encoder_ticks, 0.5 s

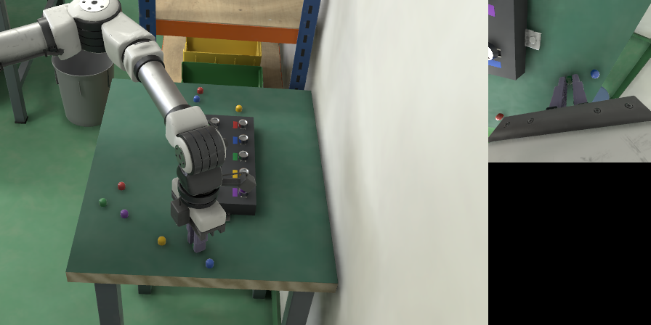R joints -23 97 95 97 84 85 88, 719 -227 817, 0 0 -100, 31 -95 0, 12. Torso joints 551. Camera 577 -927 1701, 21 69 -69, 97 -22 8
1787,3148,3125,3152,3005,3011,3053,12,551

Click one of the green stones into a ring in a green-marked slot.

1773,3176,3094,3141,2974,3040,3076,0,551
